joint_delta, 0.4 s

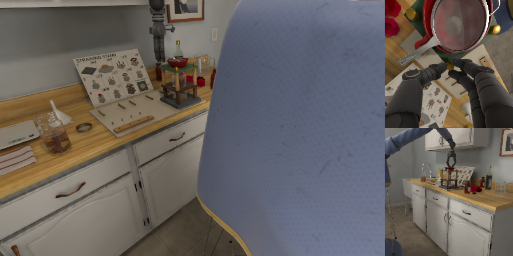R joints 127 28 -127 84 -75 36 2, 870 -243 1182, -2 4 -100, -75 66 4, 5, tips 0 -16 176, 15 15 178, -15 9 178. Torso joints 696. Base. Camera -110 419 1426, 64 -57 -52, -68 -73 -2

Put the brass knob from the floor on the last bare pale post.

R493477485477477517485495t500513495i500488495m500492497 B500500500
